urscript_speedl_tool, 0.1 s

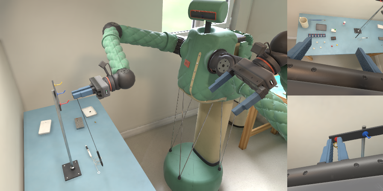R -265 392 697, -88 9 -46, -47 -1 88, 12. L 224 299 503, -75 65 -16, -24 -3 97, 110. Camera 1668, 0 50 87, 100 1 0

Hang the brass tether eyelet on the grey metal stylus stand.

speedl(in_tool([-0.008, 0.006, 0.030, 0.00, 0.00, 0.00]), a=5) # right
rq_move(235) # right
speedl(in_tool([0.000, 0.000, 0.000, 0.00, 0.00, 0.00]), a=5) # left
rq_move(0) # left
